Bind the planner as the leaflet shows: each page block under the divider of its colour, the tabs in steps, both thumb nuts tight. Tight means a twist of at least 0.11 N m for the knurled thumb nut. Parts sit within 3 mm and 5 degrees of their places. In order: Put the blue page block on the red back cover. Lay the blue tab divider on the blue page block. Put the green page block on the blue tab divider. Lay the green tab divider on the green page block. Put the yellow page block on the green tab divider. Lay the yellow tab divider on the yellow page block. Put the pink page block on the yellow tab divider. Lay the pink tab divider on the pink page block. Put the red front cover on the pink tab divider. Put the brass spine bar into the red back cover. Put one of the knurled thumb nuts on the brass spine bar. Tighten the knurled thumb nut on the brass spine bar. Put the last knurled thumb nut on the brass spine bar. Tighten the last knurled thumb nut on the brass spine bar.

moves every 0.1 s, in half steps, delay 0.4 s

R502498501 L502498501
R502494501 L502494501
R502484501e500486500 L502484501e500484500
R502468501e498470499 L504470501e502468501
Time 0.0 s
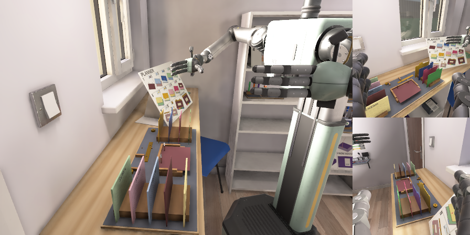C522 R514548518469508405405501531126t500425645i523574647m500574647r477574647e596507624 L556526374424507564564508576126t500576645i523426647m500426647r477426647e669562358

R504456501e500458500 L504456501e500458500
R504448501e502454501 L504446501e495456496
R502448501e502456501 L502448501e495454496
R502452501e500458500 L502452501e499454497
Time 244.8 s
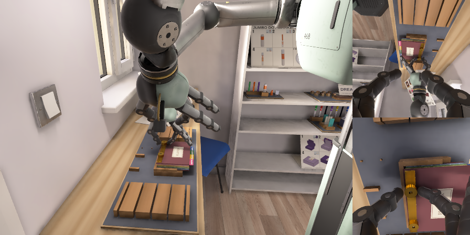C522 R489595426500600500599500514022t500478644i523591638m500518646r477596635e531486476 L495545358505582557400500509030t500525645i523397629m500477646r477398629e556478276

R501498503500508500500t500504500m500497500
R501498503500554500500t500504501m500501500
R502498501500586500500t500506498i500501499m500487495r500498502
R504498501498604499500t500515493i500498502m500474487r500494505
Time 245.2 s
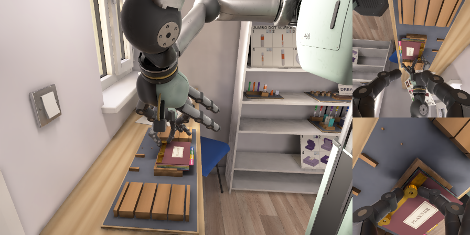C522 R489595425500600500577500564018t500480644i523600632m500517647r477602629e530481473 L495545357505582557400500509030t500525645i523397629m500477646r477398629e556478276

R503500503500610500500t500518491i500494505m500468483
R501498503500610500500t500516492i500492506m500474487r500494505e502528505
R501498503500612500500t500517493i500492506r500494505
R503496503500600500500t500509496i500498501m500485494r500497502
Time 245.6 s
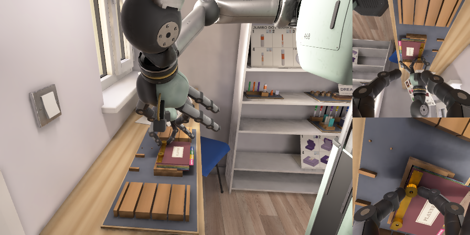C522 R489595425500600500599500512014t500483645i523600632m500514646r477601630e531486476 L495545358505582557400500509030t500525645i523397629m500477646r477398629e555478276

R503496503500580500500t500501500i500505496m500499500r500502498
R503498503500540500500t500499500i500506496m500501500r500504497
R503498503500490500500i500503498r500504497
R504498501500446500500t500499500i500502499r500504497
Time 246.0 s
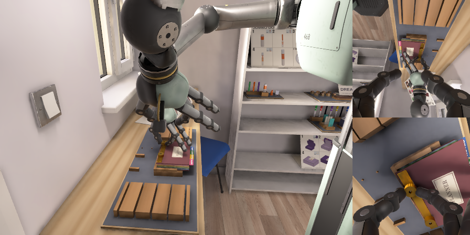C522 R489595425500600500577500437013t500483644i523592638m500514646r477595636e531492478 L495545357505582557400500509030t500525645i523397629m500477646r477398629e556478276

R504500501500414500500m500500499r500504497
R504500501499396502500t500497499m500501499e496470488
R503498503499390502500m500502499
R503498503500390500500t500498500
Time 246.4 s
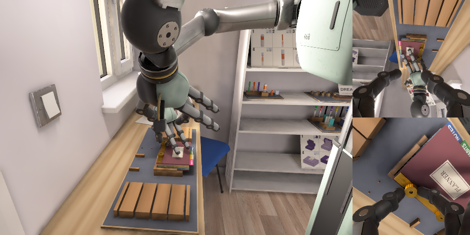C522 R489595425500600500578500438017t500481645i523597634m500516646r477596635e531493478 L495545358505582557400500509030t500525645i523397629m500477646r477398629e556478276

R503498503500390500500t500499500m500501500
R502498501499400502500t500501501i500505496m500500501r500505496
R502498501499422502500t500503501m500498502
R504498501500458500500m500498501
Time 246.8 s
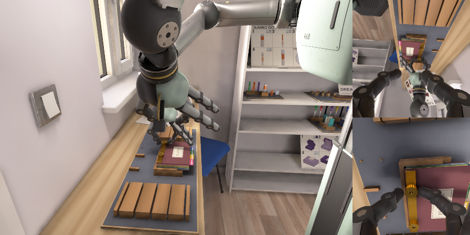C522 R489596426500600500599500513021t500479644i523598633m500518645r477598633e531486475 L495545358505582557400500509030t500525645i523397629m500477646r477398629e556478276

R503498503500510500500t500504500m500496500
R501498503500554500500t500502499m500496498
R502498501500586500500t500508497i500498502m500486495r500497502e499524504
R502498501500602500500t500515493i500494505m500476488r500494505
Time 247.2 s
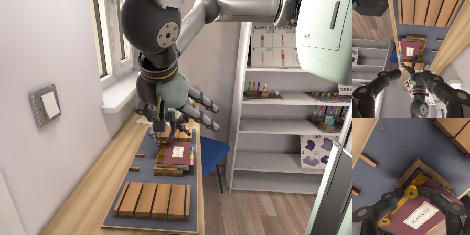C522 R489595425500600500577500564019t500480645i523602630m500518647r477602630e530482473 L495545358505582557400500509030t500525645i523397629m500477646r477398629e556478276

R502498501500608500500t500519491m500471484r500494505
R502498501500610500500i500494505m500473486r500494505
R502496501498610499500t500519491i500494505m500472485r500494505
R502496501498600499500t500511496i500497502m500484493r500498502e501524503
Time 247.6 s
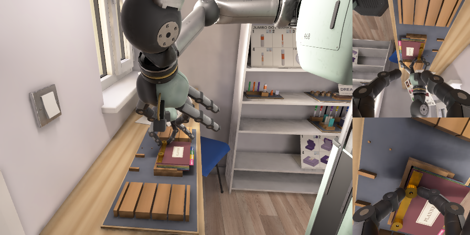C522 R489595425500600500599500512014t500483644i523601631m500515646r477600631e531486475 L495545358505582557400500509030t500525645i523397629m500477646r477398629e555478276

R502496501500580500500t500501500i500502498m500498500r500502498
R502496501500552500500t500499500i500504497m500501500r500504497
R504498501500524500500t500499500r500504497
Rt500499499i500503498m500500499r500504497
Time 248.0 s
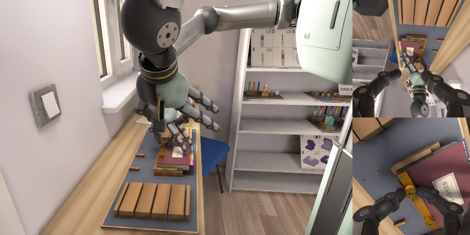C522 R489596425500600500578500437013t500483644i523594636m500514645r477594636e531493478 L495545358505582557400500509030t500525645i523397629m500477646r477398629e556478276

Ri500502498m500500499r500504497
Rt500498500m500502500
R501498503499488502500
R502498501499468502500t500499500m500501500
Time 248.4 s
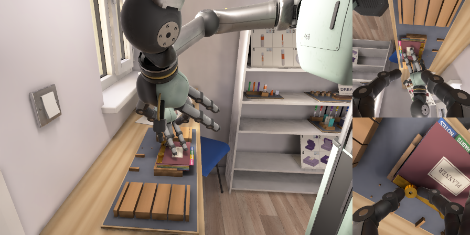C522 R489595425500600500561500420018t500481644i523597634m500516646r477597634e532494478 L495545358505582557400500509030t500525645i523397629m500477646r477398629e556478276

R504498501500444500500i500502499m500502500r500502498
R504498501500418500500i500503497m500502501r500503497
R504498501500402500500t500499501i500504497m500503501r500504496
R502498501502396501500r500504496e497470480
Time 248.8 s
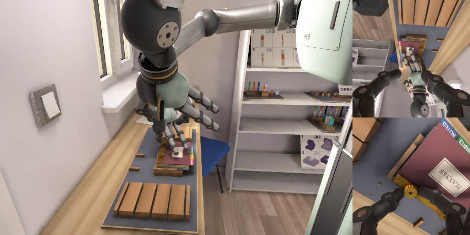C522 R489595425499600500569500428020t500479644i523597634m500518646r477598633e532494478 L495545358505582557400500509030t500525645i523397629m500477646r477398629e556478276

R503500503501396503500t500498501i500503498
R503498503499396502500
R503498503500404500500t500503500m500497500r500505496
R503498503500426500500t500505500m500496500
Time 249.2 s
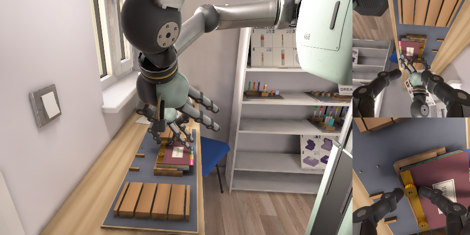C522 R489595425500600500599500488024t500478645i523602630m500520646r477598633e531488476 L495545358505582557400500509030t500525645i523397629m500477646r477398629e556478276

R503498503500460500500m500495500
R504498501500508500500t500501500m500499500e498498495
R502498501500548500500t500507497i500500499m500490496r500501499
R502498501500578500500t500515493i500498502m500477489r500497502
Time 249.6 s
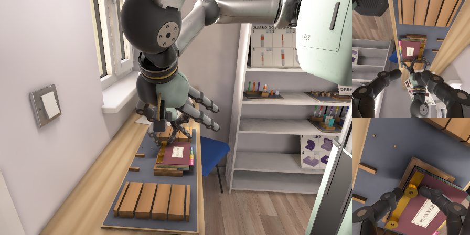C522 R489595425500600500584500554021t500480645i523601630m500519646r477600632e530483474 L495545358505582557400500509030t500525645i523397629m500477646r477398629e556479276

R501498503500594500500t500522490i500495504m500468483r500494505
R501498503498598499500i500494505r500493506
R501498503498600499500t500521490i500493505m500470484r500494504
R503498503500600500500t500520491i500493505r500496503
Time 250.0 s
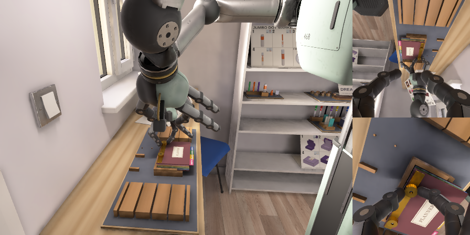C522 R489595425500600500596500528014t500483644i523599632m500515645r477600631e530485474 L495545358505582557400500509030t500525645i523397629m500477646r477398629e556478276

R504496501500590500500t500512496i500498501m500483493r500499501
R504496501500570500500t500501500i500504497m500498500r500502498e501514498
R504498501500534500500t500499500m500501500r500503498
R504498501500492500500
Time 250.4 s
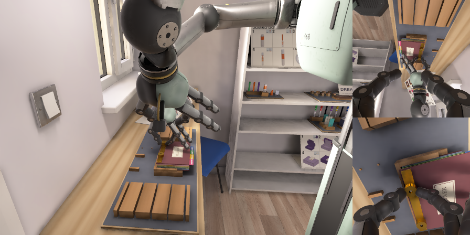C522 R489596425500600500590500456012t500484644i523592638m500514645r477591638e531491477 L495545358505582557400500509030t500525645i523397629m500477646r477398629e556478276

R504498501500452500500t500500499m500500499
R504498501500422500500t500500499m500500499
R504498501500406500500t500498499m500502499
R504498501499404502500m500502500
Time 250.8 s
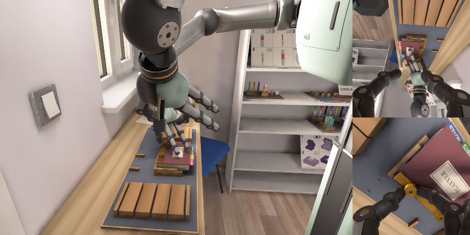C522 R489595425500600500574500433017t500481645i523595636m500516646r477592638e531493478 L495545358505582557400500509030t500525645i523397629m500477646r477398629e556478276

R503498503499402502500e499470487
R503498503502400501500
R501498503502410501500t500501501i500507494m500500501r500508493
R502500501500430500500t500502501m500498501
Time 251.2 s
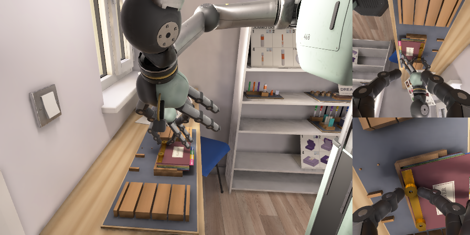C522 R489595425500600500600500492019t500480644i523595635m500517645r477594636e531488476 L495545358505582557400500509030t500525645i523397629m500477646r477398629e556478276

R501498503498464499500
R503498503497508501500t500503501m500501501
R501498503499548502500t500501500m500497499
R502498501500578500500t500509497i500497502m500484494r500502498
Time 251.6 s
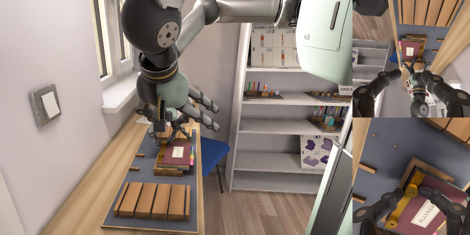C522 R489595425500600501584500555021t500480644i523600632m500518646r477598634e530483473 L495545357505582557400500509030t500525645i523397629m500477646r477398629e556478276

R502498501500594500500t500518492i500494505m500470486r500499501
R502498501500600500500t500521490i500494505m500467482r500495504e501524503
R502498501498600499500i500494505m500470484r500494505
R502498501498598499500t500519491i500494505m500472485r500494504
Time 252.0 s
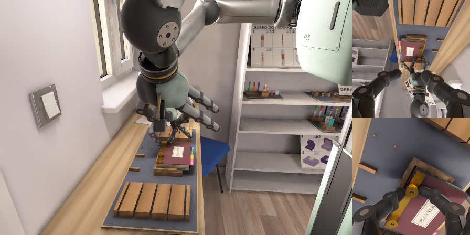C522 R489595425500600500596500529016t500482644i523601630m500517646r477599633e531485475 L495545358505582557400500509030t500525645i523397629m500477646r477398629e556478276

R503498503500588500500t500511496i500498502m500484493r500498501
R504498501500570500500t500501500i500502498m500499500r500503497
R502498501500538500500t500499500i500504497m500501500r500506496
R503498499500492500500i500501499
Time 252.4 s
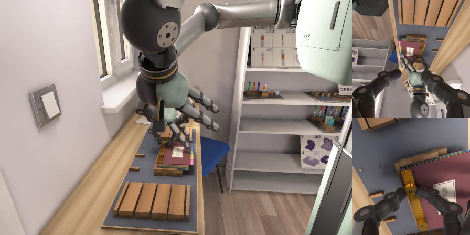C522 R489596425500600500590500455012t500484644i523595636m500514646r477593637e531491477 L495545357505582557400500509030t500525645i523397629m500477646r477398629e556478276

R503500499500452500500t500499499i500500499m500500499r500506495
R504500501500422500500i500502498
R503498503499406502500t500498500m500502500
R503496503499400502500t500498500m500503500e498468489
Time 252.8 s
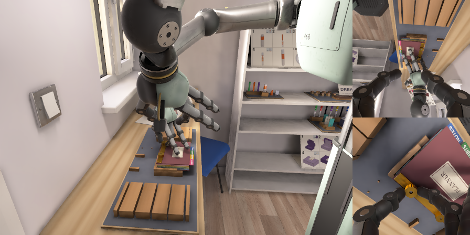C522 R489595425500600500574500433017t500481645i523595635m500516646r477592638e531493477 L495545358505582557400500509030t500525645i523397629m500477646r477398629e556478276

R503498503500400500500m500502500
R503498503502402501500t500499500i500501499r500505496
R501498503499412502500t500502501i500506495m500498501r500511491
R503498503500428500500t500503501m500497501
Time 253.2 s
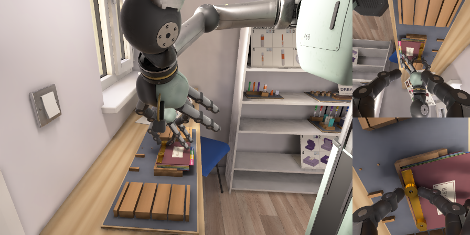C522 R489596425500600500600500493020t500480644i523597634m500518646r477592638e531488476 L495545358505582557400500509030t500525645i523397629m500477646r477398629e556478276

R503498503500464500500
R504500501500510500500t500501500m500497499
R502498501499548502500t500508496i500497503m500486494r500501499
R502498501500578500500t500515494i500494505m500476489r500496503
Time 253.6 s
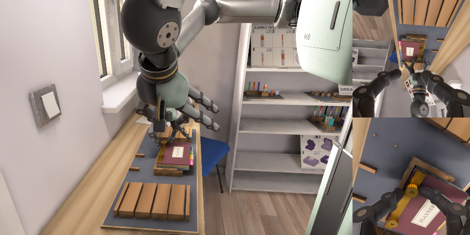C522 R489595425500600500584500555020t500480645i523601630m500518647r477598634e530483473 L495545357505582557400500509030t500525645i523397629m500477646r477398629e556478276

R502498501498594499500t500517492m500474487r500493506
R501498503498600499500t500518492i500494505m500473486r500493506e500526506
R501498503500600500500i500494505r500495504
R502496501500600500500t500519492i500493505m500473486
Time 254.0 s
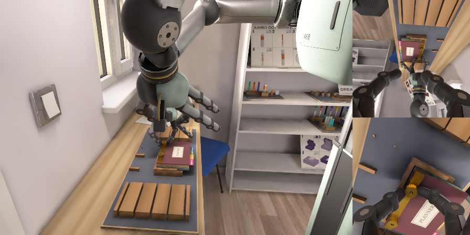C522 R489596425500600500596500529014t500483644i523600631m500515646r477599632e531486475 L495545358505582557400500509030t500525645i523397629m500477646r477398629e556478276

R502496501500590500500t500510496i500498502m500484494r500499500
R503498503500568500500t500501500i500503497m500499500r500502498
R504498501500534500500t500499500m500501500r500503498
R502500501500492500500i500504497r500501500
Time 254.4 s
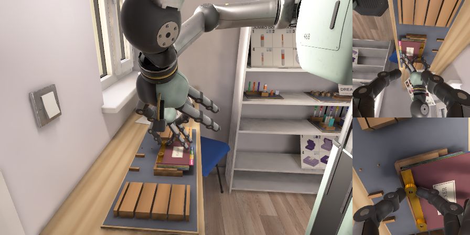C522 R489596425500600500589500455012t500483644i523593637m500514645r477591639e531491477 L495545358505582557400500509030t500525645i523397629m500477646r477398629e556478276

R503500499500452500500t500500499m500500499
R504498501499424502500t500500499m500501499r500501500
R505498504499406502500t500498499m500502499e495468490
R505498504500400500500m500502500
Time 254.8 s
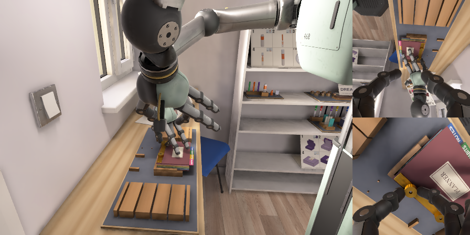C522 R489596425500600500575500433017t500481645i523595635m500516646r477593637e531494477 L495545358505582557400500509030t500525645i523397629m500477646r477398629e556478276

R504498501502400501500t500498500
R501498503499400502500i500502499m500501501r500503498
R501498503499412502500t500501501i500506495m500500501r500510491
R503498503500432500500t500502501m500497501
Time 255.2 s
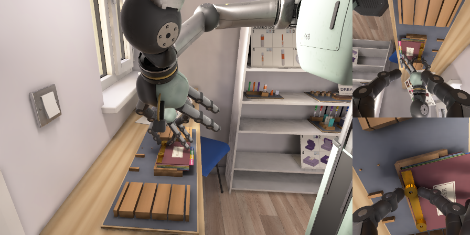C522 R489596425500600500600500492020t500480644i523597634m500518645r477593638e531488476 L495545358505582557400500509030t500525645i523397629m500477646r477398629e556478276

R504498501500464500500t500503501
R503498503500510500500t500504500m500496500r500504497
R502498501500548500500t500501500m500497499
R502498501500578500500t500509497i500498501m500485494r500497503
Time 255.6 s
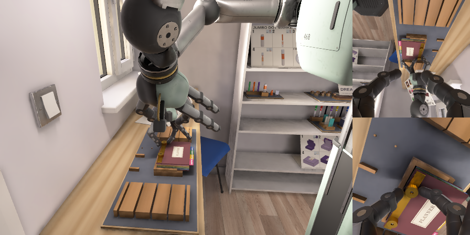C522 R489596425500600500584500555021t500480644i523601631m500518646r477599632e530483473 L495545358505582557400500509030t500525645i523397629m500477646r477398629e556478276

R502498501500594500500t500516493i500495504m500474487r500494505
R501498503498600499500t500518491i500494505m500472485r500493506
R501498503498598499500t500518492i500494505m500473487r500494505
R501498503500600500500t500517493i500494505m500475488r500494505e502522501
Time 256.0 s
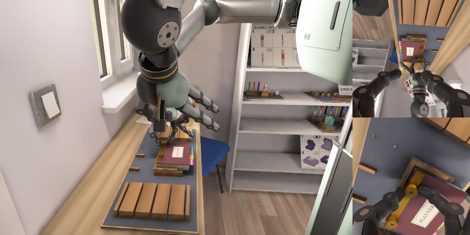C522 R489595425500600500596500529016t500482645i523602630m500516646r477603629e531485475 L495545358505582557400500509030t500525645i523397629m500477646r477398629e556478276

R503496503500590500500t500509497i500498501m500486495r500498502
R504496501500570500500t500501500i500503498m500498500r500502498
R502498501500546500500t500499500m500500499r500504497
R503498499500520500500m500500499
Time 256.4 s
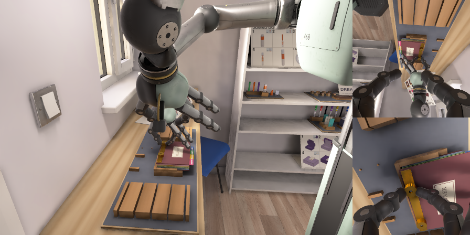C522 R489596425500600500589500455012t500484644i523595636m500514646r477595635e531491477 L495545358505582557400500509030t500525645i523397629m500477646r477398629e556478276

Rt500500499i500501499
Rt500500499i500501499m500500499
Rt500498499i500502498m500501499
R503498503499490502500i500504497
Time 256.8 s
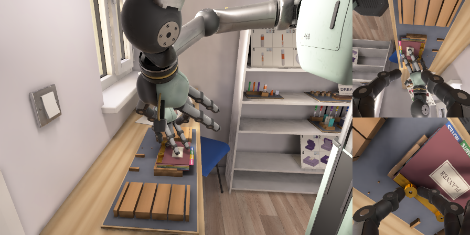C522 R489595425500600500567500426018t500481645i523598633m500517646r477596635e531494477 L495545358505582557400500509030t500525645i523397629m500477646r477398629e556478276

R503498503499472502500
R503498503500448500500m500501500
R504498501500422500500t500500501m500502501r500502498
R504500501500406500500t500499501i500502498m500503501r500503497
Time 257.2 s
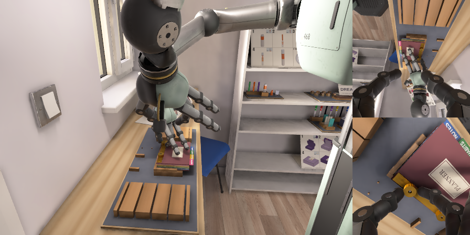C522 R489596425500600500570500428020t500479644i523597634m500517645r477598633e531494478 L495545358505582557400500509030t500525645i523397629m500477646r477398629e556478276

R503500503500400500500r500504496
R503498503501400503500r500504496e497472486
R503496503499402502500i500501499r500505496
R503498503500410500500t500503500i500501499m500498500
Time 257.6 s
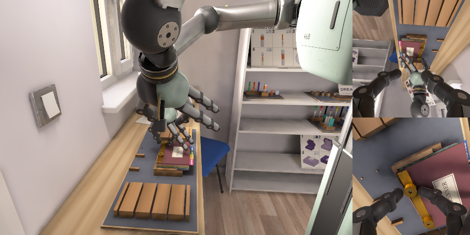C522 R489596425500600500596500474023t500478644i523601631m500519646r477598633e531490477 L495545358505582557400500509030t500525645i523397629m500477646r477398629e556478276

R503500503500430500500t500505500m500496500
R503498503500462500500r500503497
R504498501500508500500t500504500m500496500
R504498501500550500500t500504499m500494498
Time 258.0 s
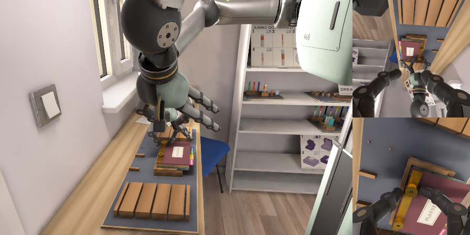C522 R489596425500600500590500544024t500478645i523602630m500520646r477599632e530484474 L495545358505582557400500509030t500525645i523397629m500477646r477398629e556478276

R502498501500580500500t500514494i500496504m500479491r500499500e501522503
R501498503500594500500t500522489i500494505m500467482r500497502
R501498503500598500500i500494505m500469483r500495504
R501498503500598500500i500494505m500471485r500495504
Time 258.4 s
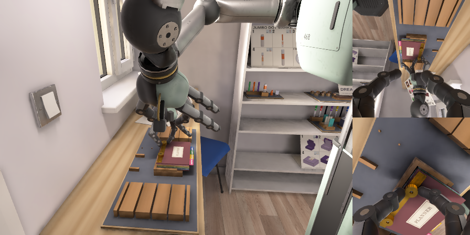C522 R489595425500600500590500544017t500482645i523602629m500517646r477600632e530484474 L495545358505582557400500509030t500525645i523397629m500477646r477398629e556478276

R503498503500600500500t500519492i500494505m500474487r500497502
R503496503500592500500t500511496i500497502m500485494r500499500e505522504
R503496503500572500500t500501500i500502498m500498500r500502498
R504498501499536502500t500499500i500502498m500500499
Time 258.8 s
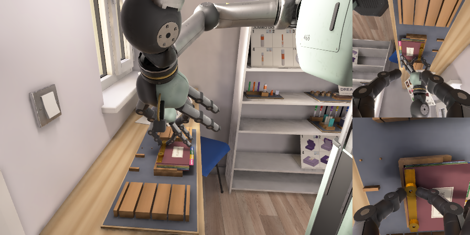C522 R489596425500600500596500474012t500484644i523597634m500514645r477592638e531490476 L495545357505582557400500509030t500525645i523397629m500477646r477398629e556479276

R502500501499492502500i500505496m500499499
R502498501500452500500t500500499m500499499
R504498501500422500500t500500499m500500499r500501500
R505498504500406500500t500497499i500505496m500501499e496474488
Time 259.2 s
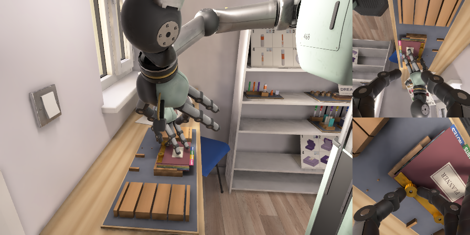C522 R489596425500600500571500430016t500482645i523592638m500516646r477592637e532494478 L495545358505582557400500509030t500525645i523397629m500477646r477398629e556478276

R503498503499404502500m500502500
R503498503499402502500t500498500m500502500
R503498503500400500500i500501499
R501498503502410501500t500501501i500509493m500499501r500509492
